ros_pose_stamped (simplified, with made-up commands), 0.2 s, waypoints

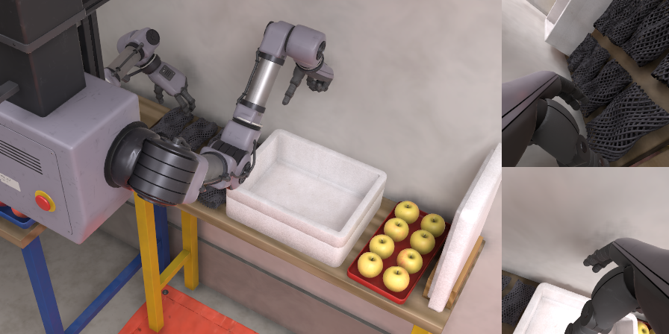R 617 -196 320, -11 22 -97, 98 -12 -14, 96, tips 15 -12 123, 26 105 124, 5 106 125, -11 40 66, -27 37 60. L 649 223 72, 26 1 -97, -4 100 0, 82, tips 15 2 125, 25 -95 126, 5 -95 125, -11 -40 66, -27 -38 60. Base. Camera -650 -794 1376, 63 36 -69, 53 -85 3
right_pose: {position: {x: 0.6169, y: -0.1963, z: 0.3197}, orientation: {x: -0.749, y: -0.651, z: -0.032, w: 0.120}}
right_gripper: {position: 0.0960}
right_thumb: {thumb_x: 0.0150, thumb_y: -0.0123, thumb_z: 0.1230}
right_index: {index_x: 0.0259, index_y: 0.1054, index_z: 0.1244}
right_middle: {middle_x: 0.0050, middle_y: 0.1063, middle_z: 0.1253}
right_ring: {ring_x: -0.0113, ring_y: 0.0401, ring_z: 0.0663}
right_little: {little_x: -0.0269, little_y: 0.0371, little_z: 0.0598}
left_pose: {position: {x: 0.6487, y: 0.2227, z: 0.0717}, orientation: {x: -0.022, y: 0.991, z: 0.003, w: 0.129}}
left_gripper: {position: 0.0820}
left_thumb: {thumb_x: 0.0151, thumb_y: 0.0017, thumb_z: 0.1248}
left_index: {index_x: 0.0249, index_y: -0.0954, index_z: 0.1257}
left_middle: {middle_x: 0.0050, middle_y: -0.0952, middle_z: 0.1253}
left_ring: {ring_x: -0.0113, ring_y: -0.0399, ring_z: 0.0663}
left_little: {little_x: -0.0271, little_y: -0.0380, little_z: 0.0598}
base: {forward: 0.0000, left: 0.0000, turn_left: 0.000}

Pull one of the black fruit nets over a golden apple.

right_pose: {position: {x: 0.6162, y: -0.1960, z: 0.3200}, orientation: {x: -0.749, y: -0.651, z: -0.032, w: 0.120}}
right_thumb: {thumb_x: 0.0150, thumb_y: -0.0120, thumb_z: 0.1231}
right_ring: {ring_x: -0.0112, ring_y: 0.0404, ring_z: 0.0662}
right_little: {little_x: -0.0273, little_y: 0.0370, little_z: 0.0605}
left_pose: {position: {x: 0.6487, y: 0.2227, z: 0.0508}, orientation: {x: 0.001, y: 0.992, z: -0.001, w: 0.129}}
left_gripper: {position: 0.0822}
left_thumb: {thumb_x: 0.0152, thumb_y: 0.0016, thumb_z: 0.1248}
left_index: {index_x: 0.0250, index_y: -0.0945, index_z: 0.1257}
left_middle: {middle_x: 0.0050, middle_y: -0.0954, middle_z: 0.1253}
left_ring: {ring_x: -0.0112, ring_y: -0.0404, ring_z: 0.0660}
left_little: {little_x: -0.0271, little_y: -0.0380, little_z: 0.0599}
base: {forward: -0.0001, left: 0.0000, turn_left: 0.000}
